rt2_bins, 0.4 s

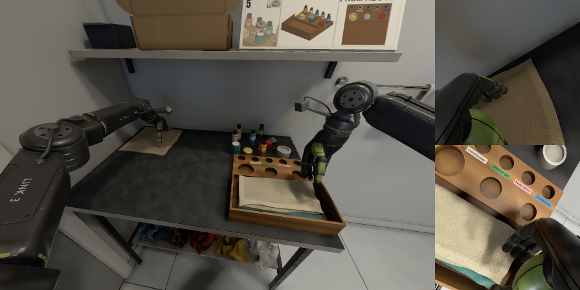R 434 -217 127, -63 10 -77, 77 -5 -64, 47, tips 15 16 125, 21 78 126, 4 78 125, -12 78 122, -27 80 109. L 713 384 46, 2 -2 -100, -99 -16 -2, 96, tips 15 12 123, 21 -104 125, 4 -106 126, -13 -107 122, -28 -104 102. Base. Head 8 35. Camera 110 13 444, 81 11 -58, 14 -99 0

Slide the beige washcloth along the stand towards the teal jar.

0 129 138 143 133 99 129 130 128 128 128 128 128 128 128 128 128 128 128 128 128 128 128 128 128 128 128 128 128 0 128 128 128 128 128 128 128 128 128 128 128 128 128 128 128 128 128 128 128 128
